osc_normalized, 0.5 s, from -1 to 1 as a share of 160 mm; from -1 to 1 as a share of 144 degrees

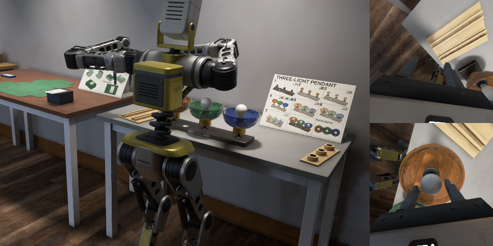R 332 187 173, 0 1 -100, 78 63 0, 65. L 250 469 197, 0 0 -100, 60 -80 0, 66. Base. Camera -1179 -831 599, 81 51 -30, 54 -84 5

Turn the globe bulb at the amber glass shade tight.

[-0.044, -0.384, 0.490, -0.003, 0.000, 0.039, -0.17, 0.000, 0.000, 0.000, 0.000, 0.000, 0.000, -0.20, 0.000, 0.000, 0.000]
